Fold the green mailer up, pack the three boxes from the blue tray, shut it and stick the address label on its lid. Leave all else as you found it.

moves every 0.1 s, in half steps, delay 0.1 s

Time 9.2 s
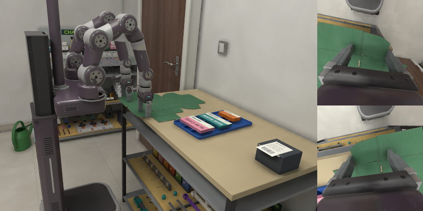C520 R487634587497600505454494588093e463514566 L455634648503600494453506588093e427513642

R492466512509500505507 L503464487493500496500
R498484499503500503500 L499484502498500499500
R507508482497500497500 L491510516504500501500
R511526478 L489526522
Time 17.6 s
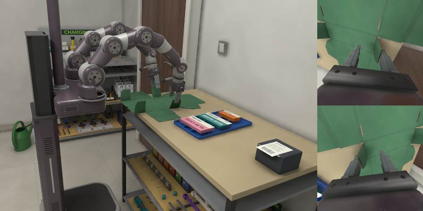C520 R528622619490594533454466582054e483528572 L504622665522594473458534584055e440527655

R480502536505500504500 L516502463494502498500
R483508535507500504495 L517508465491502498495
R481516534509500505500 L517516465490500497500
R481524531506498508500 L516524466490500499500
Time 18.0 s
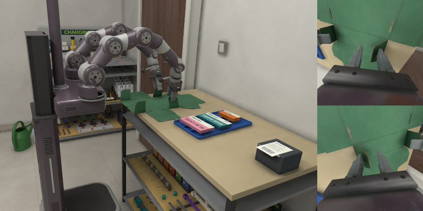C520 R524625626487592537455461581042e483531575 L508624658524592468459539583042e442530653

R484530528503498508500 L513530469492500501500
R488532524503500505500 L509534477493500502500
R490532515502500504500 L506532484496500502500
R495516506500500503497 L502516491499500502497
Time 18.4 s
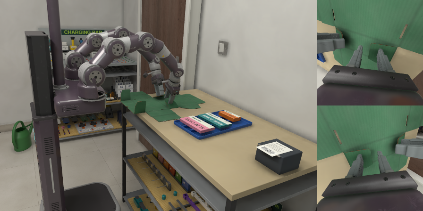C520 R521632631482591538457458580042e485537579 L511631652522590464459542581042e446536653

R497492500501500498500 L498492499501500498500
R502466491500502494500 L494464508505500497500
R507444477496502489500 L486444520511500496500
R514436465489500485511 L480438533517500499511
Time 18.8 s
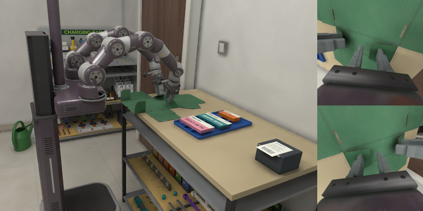C520 R522626629486592538456460580039e482532577 L509625654523592467459540582039e444531652

R519442456480502486500 L475442542522498505500
R521454444479502487520 L468454549522498511530
R517468431484502491500 L458468556518498510500
R513478419485502493500 L445478558515498507500
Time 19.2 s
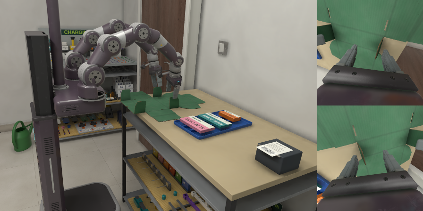C520 R527616618495596526454475585070e479523572 L503616665519596481457525587070e438522651

R510484414487500494500 L438484557513498506500
R503496413485500495520 L431496554513498509519
R493518410484502494500 L423516547513500509500
R484536408485502493500 L417534542513500509500
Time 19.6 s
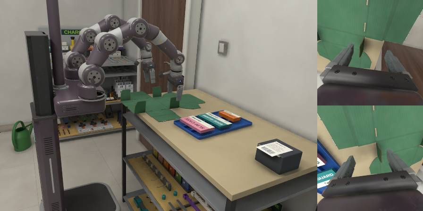C520 R528616599500599517453485587090e477518565 L488615676514599491455515588089e431517654

R478544408485502493500 L414546537515498507500
R472556413484500500500 L413558528509498511500
R464574419487500510500 L413572518500500516500
R468566442491500513500 L433564511495500515500
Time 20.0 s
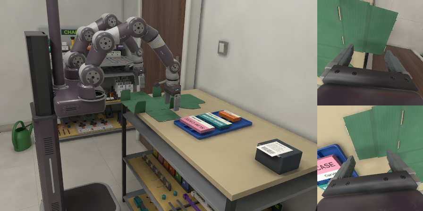C520 R523628581500600507454493588090e478520560 L470628682507600496454507588089e428518658

R484532473 L468534504498500509500
R494506492
hold
hold
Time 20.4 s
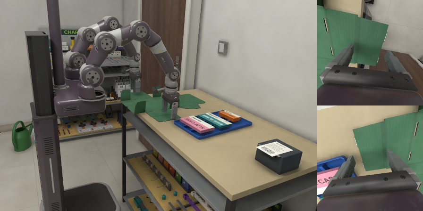C520 R521632577497600506454493588090e480522560 L466632682503600495454506588089e428520660

hold
hold
R497498497 L496498499
hold
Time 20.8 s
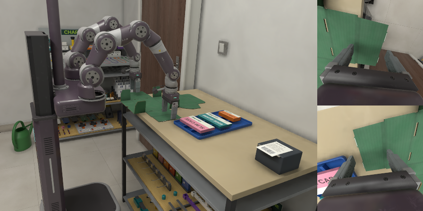C520 R521632577497600506454494588090e480522560 L466632682503600495454506588089e428520659

hold
R497498500
R497498500
R497500500 L498500499
R494512508 L502512494
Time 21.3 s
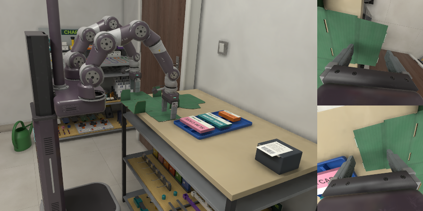C520 R520632577497600506454494588090e479522560 L466632682503600495454506588089e428520659

R489524517498500499500 L506526490
R489522517 L505524488
R491514513 L505514488
R492506512 L503506487
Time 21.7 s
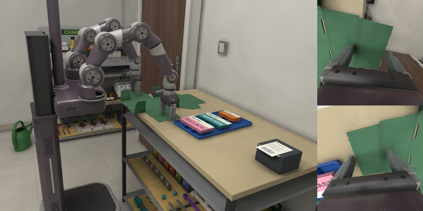C520 R519637581497600504454495589091e480524562 L467637680503600495454506588089e431523660

R492502512 L503502487
R494498508 L504496493497500500500
R495492506503500503500 L502490494
R495482506507500504500 L501480493494500498500
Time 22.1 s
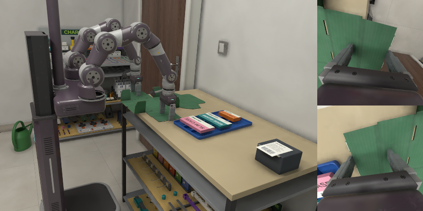C520 R518636582497600504454495589093e480524563 L468637679502600495453506588092e431523659

R494470508509500505500 L501470490493500496500
R490460512509500505500 L505460485491500495500
R487456518512500505500 L507456480490502494500
R485456524513500506500 L509456474487502494500
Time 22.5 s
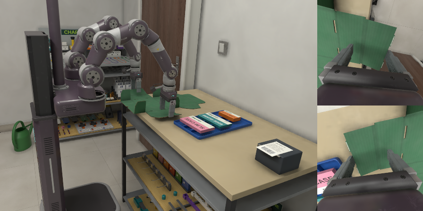C520 R517629583495600509454490588093e477519561 L468629678505599491454511588092e428519658

R483458530515500507500 L512458468485500493500
R481464534515500507500 L514464465485500493500
R483474530512500508500 L513472469488502495500
R499486502502500501500 L500484500497500500500
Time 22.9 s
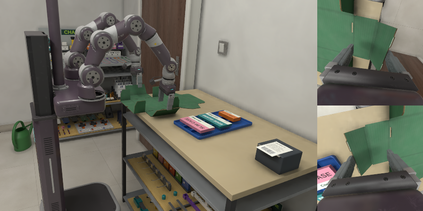C520 R515621588491598516455482587091e473515561 L471621672509598483455519587090e425515655

R513502469493500496500 L483502533509500505500
R520528452488500495500 L473530548513500506500
R522554450487500494500 L474554546513500506500
R515568470491500495500 L485566527509500505500
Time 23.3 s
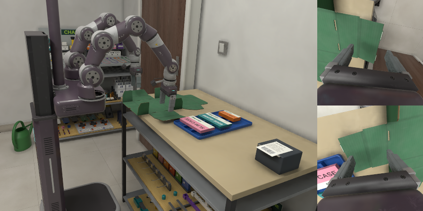C520 R518627580495600508454490588090e477518560 L467627680505599490454511588089e426518658

R504566495495500496497 L496566505506500502500
R491540516 L506542484
R484510528503500500494 L511512472498500499494
R484482525509500502500 L509480474494500495500
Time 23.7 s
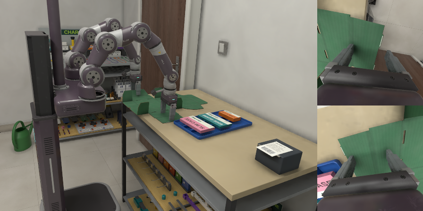C520 R518636582496600506454493588083e480523563 L468636678503600492454509588088e431523659

R486462520513500503491 L508460478491500492487
R487442521513500503500 L508442478491500492500
R485430527512500502490 L513430472491500492490
R476426540513500500500 L521426457492500491500
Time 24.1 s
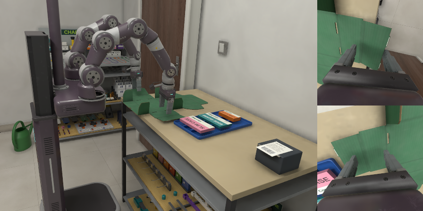C520 R515625587494599515454484587064e474517561 L471625673509599486454517587065e426516655

R470426553513498500491 L524426444492500491491
R468436559513498500500 L526436438492502491500
R468450559514500502492 L529450441491502489492
R467464564519498503500 L532466435486502486500
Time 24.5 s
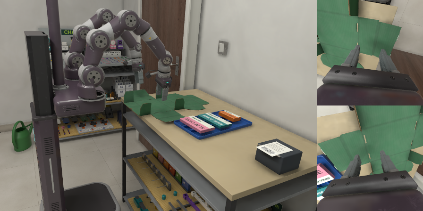C520 R508612599494597524454476585047e465510561 L477611661516597481456525587048e422509647

R464478570523498504495 L534478429483502483495
R463494571525498505500 L534494429480502483500
R463508571526498506496 L534510429480502483496
R467524566526496506500 L531526432482502484500e527518496
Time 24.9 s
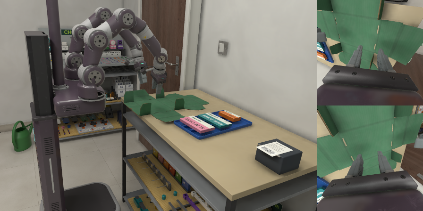C520 R501610614490591540454460579038e463510564 L485610646528591468462540583039e422509644

R472530552520496504505 L524530447486502486505e527520499
R496502502500500497500e505518510 L500502497501500498500e504498501
R523468449478504492506 L473468550518498513505
R538458412467506490500 L453460583526496522500
